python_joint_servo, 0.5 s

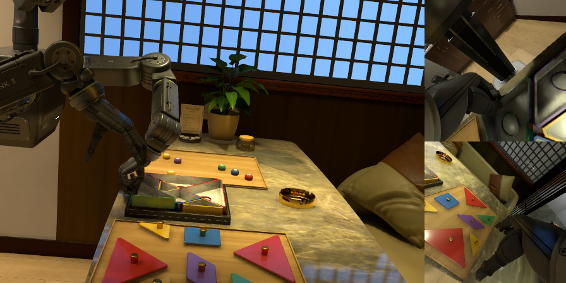R joints -64 73 93 124 88 -82 18, 365 -442 263, 0 0 -100, 100 0 0, 81, tips 13 -10 103, 18 89 104, 3 90 105, -11 90 102, -24 88 86. L joints 98 7 -116 95 128 -72 -107, 359 -26 55, 13 2 -99, 99 0 13, 0, tips 13 -34 104, 19 -44 105, 5 -44 105, -9 -36 47, -18 -35 43. Torso joints 621. Base. Camera 504 -1380 539, 4 97 -23, 99 -2 10
right.servo_j([-1.119, 1.272, 1.616, 2.172, 1.539, -1.422, 0.306])
right.gripper.move(0.081)
right.move_thumb(0.013, -0.010, 0.103)
right.move_index(0.018, 0.089, 0.104)
right.move_middle(0.003, 0.090, 0.105)
right.move_ring(-0.011, 0.090, 0.102)
right.move_little(-0.024, 0.088, 0.086)
left.servo_j([1.713, 0.121, -2.016, 1.653, 2.230, -1.255, -1.865])
left.gripper.move(0.000)
left.move_thumb(0.013, -0.034, 0.104)
left.move_index(0.019, -0.044, 0.105)
left.move_middle(0.005, -0.044, 0.105)
left.move_ring(-0.009, -0.036, 0.047)
left.move_little(-0.018, -0.035, 0.043)
torso.move(0.621)
base.move(0.000, 0.000, 0.000)

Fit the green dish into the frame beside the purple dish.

left.servo_j([1.682, 0.114, -2.030, 1.637, 2.203, -1.239, -1.871])
left.move_thumb(0.020, -0.072, 0.077)
left.move_index(0.014, -0.022, 0.093)
left.move_middle(0.004, -0.025, 0.092)
left.move_little(-0.018, -0.034, 0.044)
